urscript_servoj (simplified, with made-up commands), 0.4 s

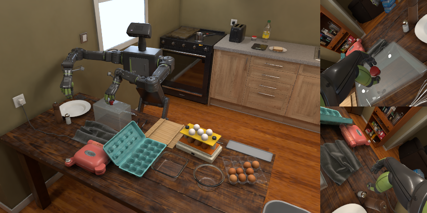R joints 105 74 -98 100 90 -59 10, 508 -358 1036, -1 2 -100, 95 31 -1, 36, tips 15 21 124, 24 72 125, 6 72 125, -10 41 66, -21 39 60. L joints 84 0 -90 112 47 -94 92, 365 -125 957, 0 1 -100, -95 30 0, 38, tips 15 -20 124, 24 -74 125, 6 -73 125, -10 -41 64, -22 -39 58. Torso joints 421. Base. Camera 1808 750 1910, -81 -27 -52, -32 95 1
right: servoj([1.8337, 1.2870, -1.7154, 1.7531, 1.5771, -1.0295, 0.1775])
right: rq_move(160)
right: set_thumb([0.015, 0.021, 0.124])
right: set_index([0.024, 0.072, 0.125])
right: set_middle([0.006, 0.072, 0.125])
right: set_ring([-0.010, 0.041, 0.066])
right: set_little([-0.021, 0.039, 0.060])
left: servoj([1.4673, 0.0083, -1.5789, 1.9496, 0.8279, -1.6364, 1.6003])
left: rq_move(154)
left: set_thumb([0.015, -0.020, 0.124])
left: set_index([0.024, -0.074, 0.125])
left: set_middle([0.006, -0.073, 0.125])
left: set_ring([-0.010, -0.041, 0.064])
left: set_little([-0.022, -0.039, 0.058])
set_torso([0.421])
set_base([0.000, 0.000, 0.0000])

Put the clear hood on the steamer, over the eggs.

right: servoj([1.8433, 1.2941, -1.7072, 1.7640, 1.5519, -1.0352, 0.1881])
right: rq_move(159)
right: set_middle([0.007, 0.072, 0.125])
left: set_ring([-0.010, -0.040, 0.066])
left: set_little([-0.021, -0.039, 0.059])
set_base([0.000, 0.000, -0.0003])
